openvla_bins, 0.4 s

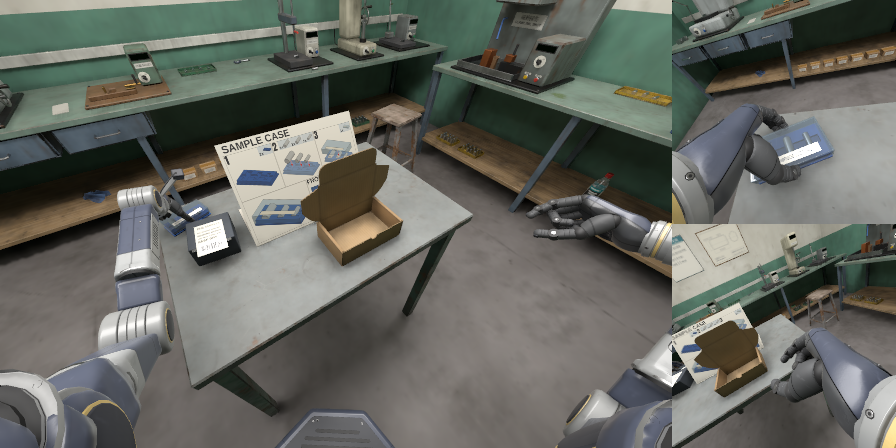R 397 -1 485, -83 21 52, 19 -77 61, 18, tips 15 24 125, 15 70 126, 6 43 74, -10 40 66, -21 39 60. L -493 -31 803, 19 41 89, 81 45 -38, 60, tips 15 -9 124, 23 -83 126, 6 -84 126, -10 -43 56, -22 -42 51. Base. Camera 594, 0 -69 -73

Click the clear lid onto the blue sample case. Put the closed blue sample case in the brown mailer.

128 128 128 128 128 128 48 128 128 128 128 128 128 128 128 128 128 128 128 128 128 128 128 133 132 136 118 134 120 128 128 128 128 128 128 128 128 128 128 128 128 128 128 128 128 128 128
